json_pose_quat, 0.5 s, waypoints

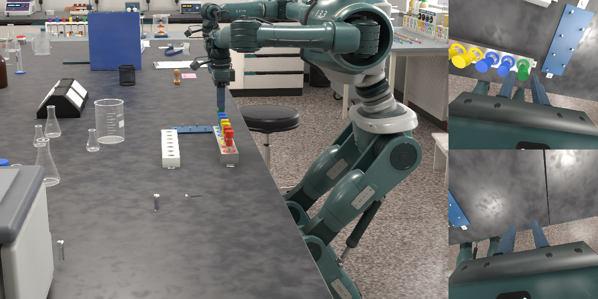R 400 -462 162, -1 0 -100, 0 -100 0, 33. L 400 -92 113, -1 0 -100, 0 -100 0, 33. Base. Camera 601 2025 613, -10 -95 -29, -100 10 0
{"right": {"position": [0.400, -0.462, 0.162], "rotation": [0.001, 1.000, -0.001, -0.003], "gripper": 0.033}, "left": {"position": [0.400, -0.092, 0.113], "rotation": [0.002, 1.000, 0.000, -0.005], "gripper": 0.033}, "base": [0.000, 0.000, 0.000]}

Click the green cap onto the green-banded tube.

{"right": {"position": [0.399, -0.462, 0.162]}, "left": {"gripper": 0.009}}
